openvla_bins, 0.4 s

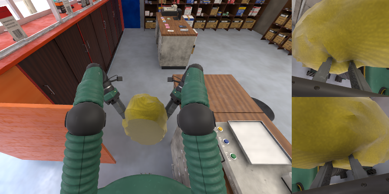R 104 96 603, -49 84 24, 0 -27 96, 41. L -112 91 608, 50 82 27, 5 29 -96, 42. Base. Head 0 47. Camera 1497, 0 -68 -73

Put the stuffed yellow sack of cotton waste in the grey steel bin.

128 128 128 128 128 128 91 128 128 128 128 128 128 91 204 128 128 128 128
